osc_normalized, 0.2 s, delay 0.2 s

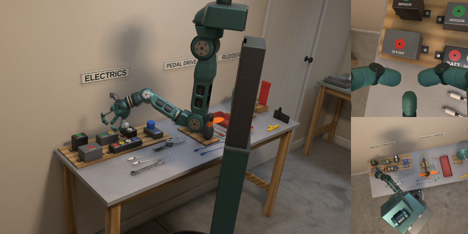R 494 -3 998, 50 0 -87, -75 -51 -43, 24, tips 0 -20 137, 18 10 136, -18 10 136. Base. Camera -62 1485 1773, 14 -90 -41, -98 -20 9

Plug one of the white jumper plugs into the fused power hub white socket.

[-0.226, -0.076, -0.159, -0.028, 0.116, 0.199, 0.68, 0.000, 0.000, 0.000, 0.000, 0.000, 0.000, 0.000, 0.000, 0.000, 0.000, 0.000, 0.000]
